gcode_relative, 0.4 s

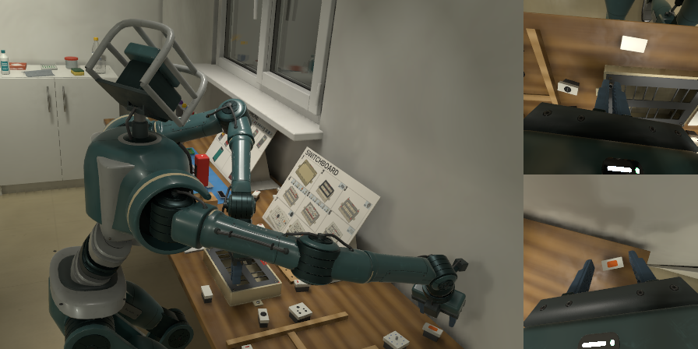R 667 -438 71, 47 24 -85, 46 -89 0, 62. L 240 -152 79, 0 0 -100, 16 99 0, 8. Base. Camera -194 -1115 814, 41 83 -38, 91 -41 9

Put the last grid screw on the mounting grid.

T2 G91 G1 X-1.4 Y-1.1 Z-9.8 A0.7 B-0.1 C0.5 S0.0
